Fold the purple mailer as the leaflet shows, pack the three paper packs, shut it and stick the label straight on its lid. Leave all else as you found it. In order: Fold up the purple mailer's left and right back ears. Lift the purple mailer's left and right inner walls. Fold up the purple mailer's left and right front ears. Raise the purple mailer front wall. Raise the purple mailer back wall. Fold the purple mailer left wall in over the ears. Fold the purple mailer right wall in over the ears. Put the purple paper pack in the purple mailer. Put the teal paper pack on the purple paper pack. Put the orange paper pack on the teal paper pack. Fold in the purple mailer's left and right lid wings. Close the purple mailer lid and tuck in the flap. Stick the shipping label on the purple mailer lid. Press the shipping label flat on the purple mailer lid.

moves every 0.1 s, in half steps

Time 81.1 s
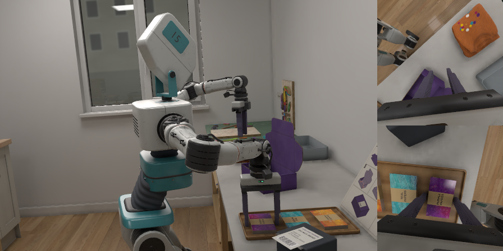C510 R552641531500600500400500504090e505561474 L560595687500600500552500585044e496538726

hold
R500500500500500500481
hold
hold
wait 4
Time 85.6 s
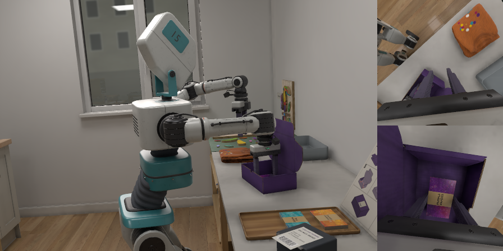C510 R578641636500600500403500476076e562559564 L560595687500600500552500585044e496538726

R500504500
hold
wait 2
R500500500500500500513
hold
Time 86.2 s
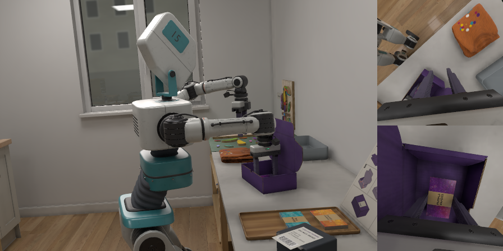C510 R578641637500600500403500476076e562560564 L560595687500600500552500585044e496538726

hold
hold
R500492500
R500456500
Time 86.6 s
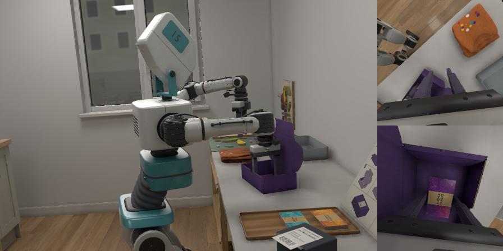C510 R578640637500600500403500476089e562559564 L560595687500600500552500585044e496538726

R500418498
R499398489
R498402477e498444475
R505428448
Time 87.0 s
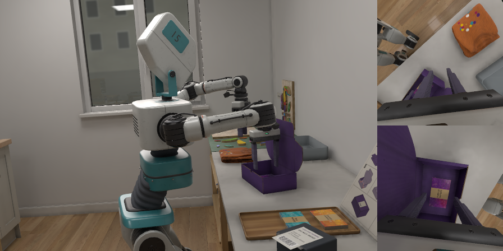C510 R578621634501600500403501477089e562549560 L560595687500600500552500586044e496538726

R512458419
R517482401
R518494395 L500500500
R518500395e489494406
